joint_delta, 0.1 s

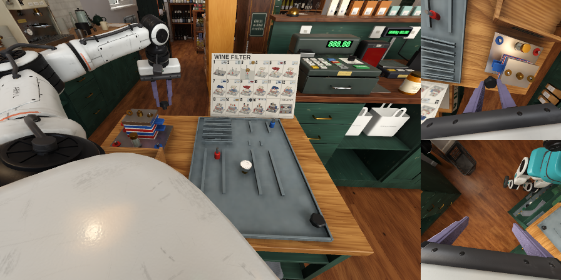R joints 169 54 -141 83 126 -115 17, 360 -421 419, 0 0 -100, 0 100 0, 128. L joints 70 98 -61 90 78 -95 64, 332 672 165, 3 25 -97, -96 29 4, 34. Torso joints 388. Base. Head 54 41. Camera 119 68 505, 44 61 -66, 81 -59 0

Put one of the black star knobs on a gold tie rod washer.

R501504499506498503502500 L578557438524464461598466 T503 B500500500
